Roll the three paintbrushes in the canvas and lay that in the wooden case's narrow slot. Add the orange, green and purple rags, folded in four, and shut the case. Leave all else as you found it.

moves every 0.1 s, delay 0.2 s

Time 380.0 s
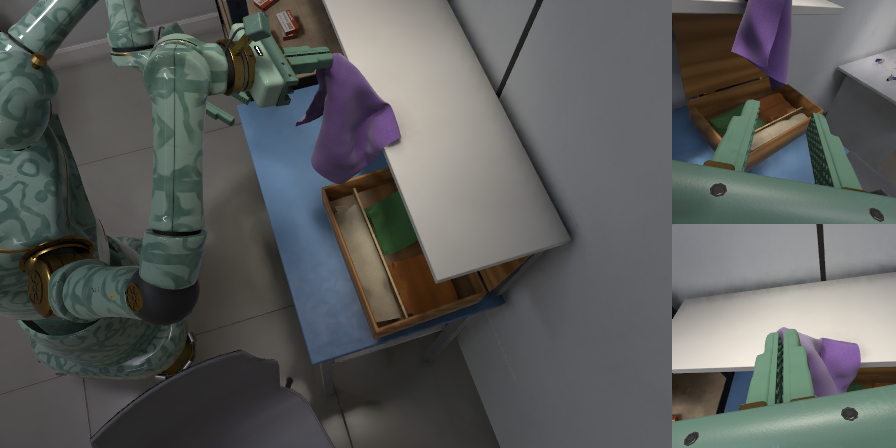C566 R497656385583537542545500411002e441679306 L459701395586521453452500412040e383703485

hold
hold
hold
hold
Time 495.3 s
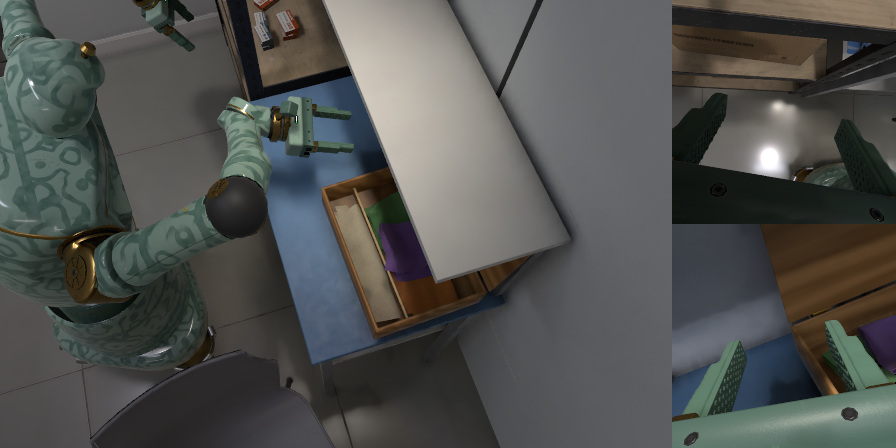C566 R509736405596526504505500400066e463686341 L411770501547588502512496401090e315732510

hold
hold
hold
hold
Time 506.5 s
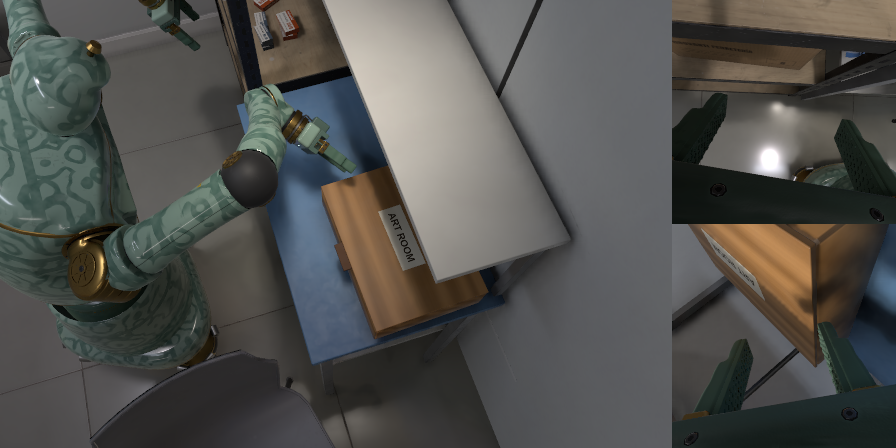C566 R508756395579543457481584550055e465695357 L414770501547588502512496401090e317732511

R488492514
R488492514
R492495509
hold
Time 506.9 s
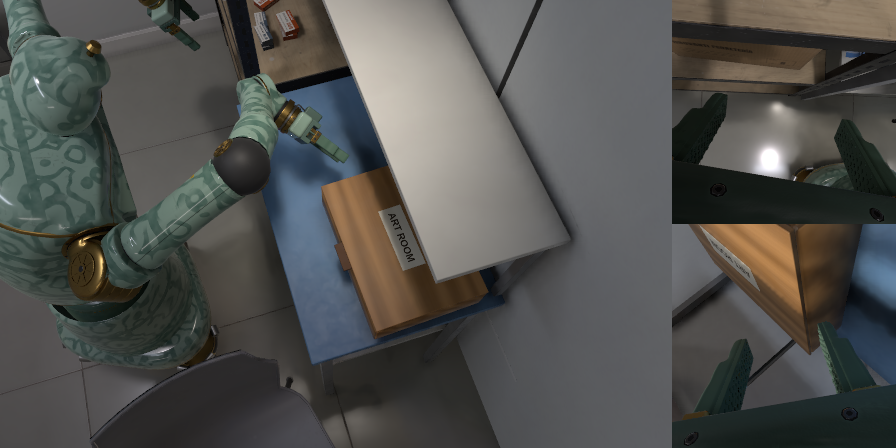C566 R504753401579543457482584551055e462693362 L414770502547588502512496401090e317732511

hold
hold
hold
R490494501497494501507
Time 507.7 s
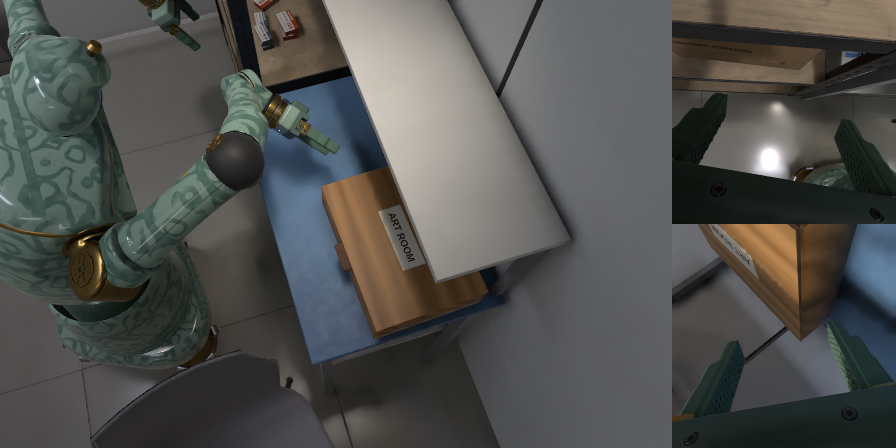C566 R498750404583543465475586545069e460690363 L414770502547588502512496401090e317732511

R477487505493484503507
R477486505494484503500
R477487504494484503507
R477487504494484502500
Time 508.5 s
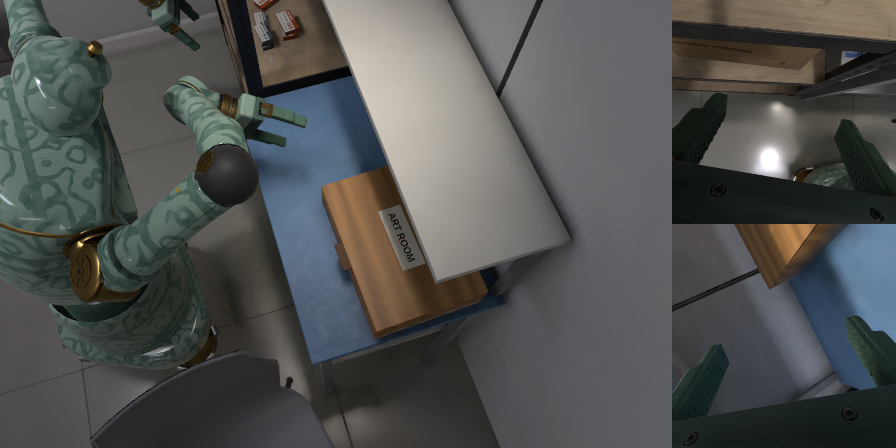C566 R479739408589546498455588511098e459682352 L414770502547588502512496401090e317732511

R477488504494485502500e503500491
R485492502497491501500
hold
hold
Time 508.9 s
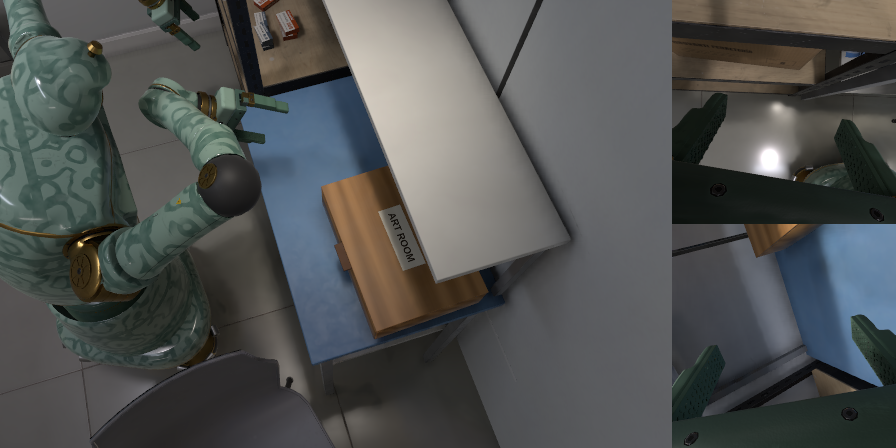C566 R469734410586549513451587493105e461682348 L414770501547588502512496401090e317732511

hold
hold
hold
hold
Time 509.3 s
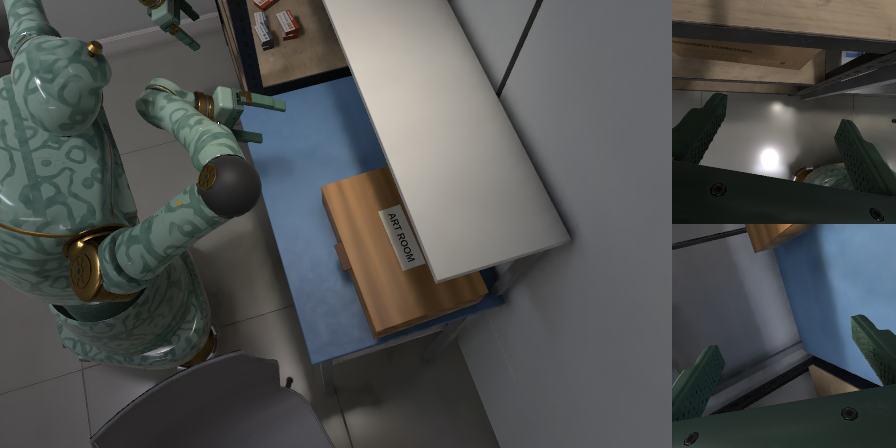C566 R469734410586549514451587492105e461682347 L414770501547588502512496401090e317732511

hold
hold
hold
hold
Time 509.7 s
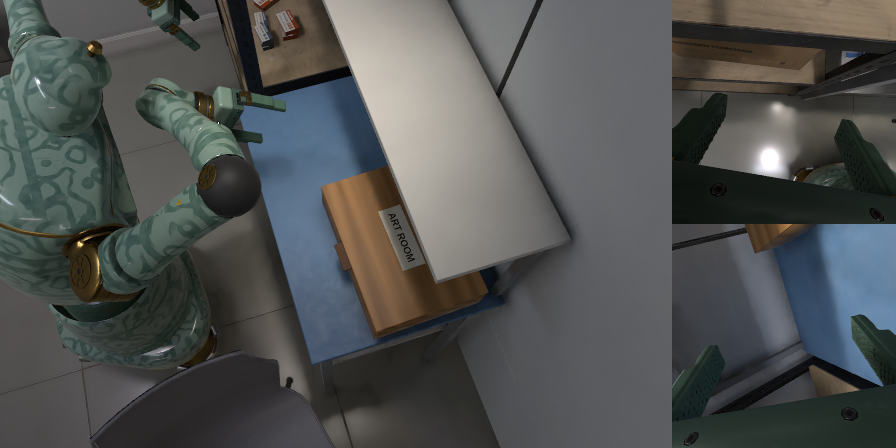C566 R469734410586549514451587492105e461682347 L414770501547588502512496401090e317732511

hold
hold
hold
hold
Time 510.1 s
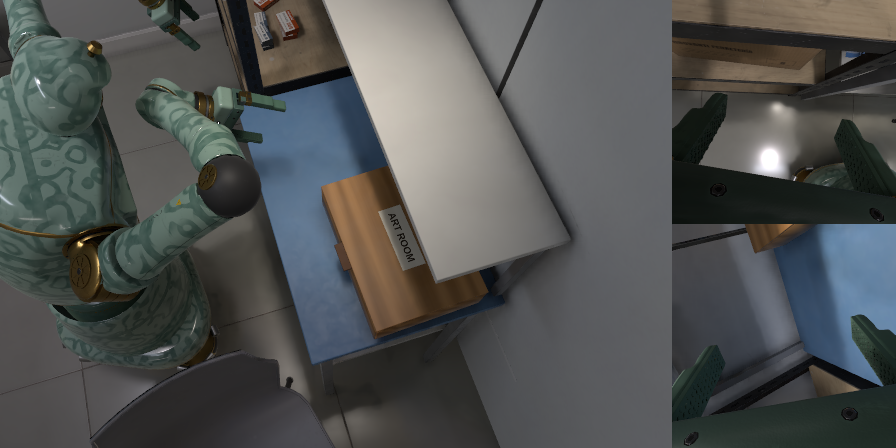C566 R469734410586549514451587492105e461682347 L414770501547588502512496401090e317732511

done
